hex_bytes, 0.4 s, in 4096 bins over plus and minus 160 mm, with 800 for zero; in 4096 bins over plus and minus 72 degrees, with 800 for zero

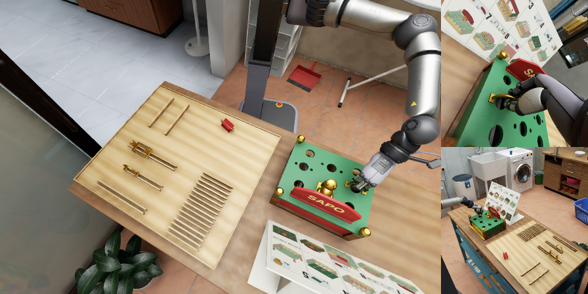R 391 626 213, -6 100 -2, -74 -6 -67, 1, tips 12 30 104, 20 42 105, 6 46 105, -9 35 49. Base. Camera 748, -2 88 48, 100 3 0

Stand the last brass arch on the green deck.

8028067F6800800800BB07FC7DE80780184D8087FF83A8008007F183D800800800
